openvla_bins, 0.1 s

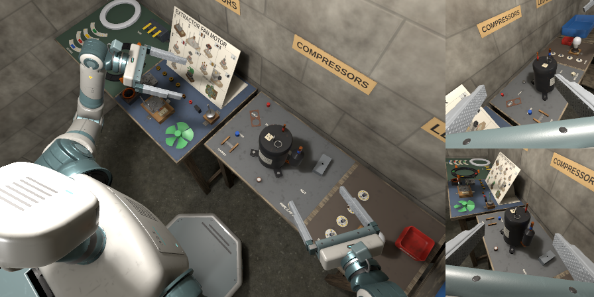R 250 134 674, -17 -59 79, 96 -28 0, 128. L -138 -230 840, 93 18 31, -5 93 -38, 128. Base. Camera 1068, -10 -39 -91

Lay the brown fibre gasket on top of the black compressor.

133 131 139 122 131 132 255 136 138 140 129 123 133 255 128 128 128
